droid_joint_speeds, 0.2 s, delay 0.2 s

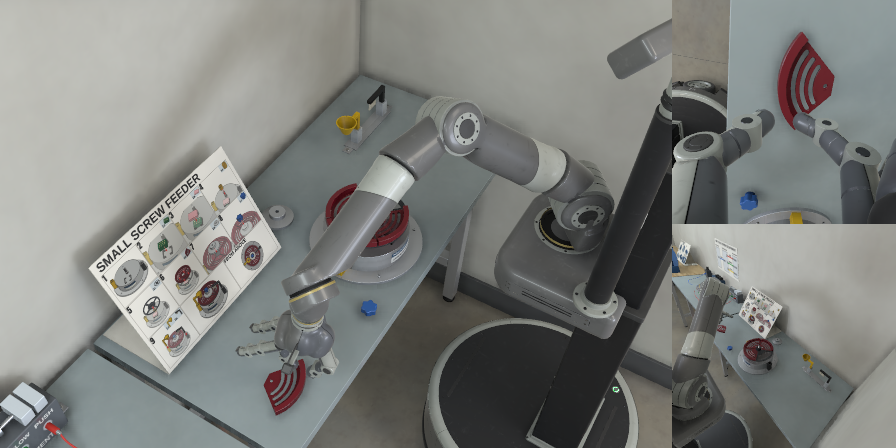R joints -38 48 40 79 -59 74 55, 383 574 85, 10 0 -100, 98 17 10, 19, tips 0 -22 176, 30 122 159, 0 20 178, -30 123 159. Torso joints 683. Base. Camera -129 1231 1415, 37 -57 -74, -84 -55 0

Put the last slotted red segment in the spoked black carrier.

[-0.01, 0.01, 0.00, -0.01, 0.00, -0.01, 0.00, 0.88, 0.000, 0.000, 0.000, 0.000, 0.000, 0.000, 0.000, 0.000, 0.000, 0.000, 0.000, 0.000, -0.001, 0.000, 0.000, 0.00]
